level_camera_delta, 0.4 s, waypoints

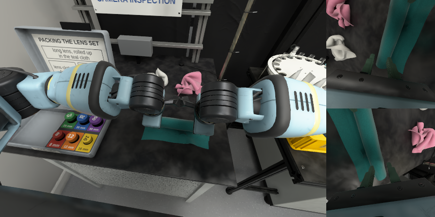R 119 390 272, 4 90 43, 14 -43 89, 36. L -17 391 297, 8 90 42, -14 43 -89, 35. Base. Head 8 50. Camera 458, 0 77 64, 100 0 0

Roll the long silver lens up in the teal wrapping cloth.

R500497503500500500494 L501497504500500500494 B500500500
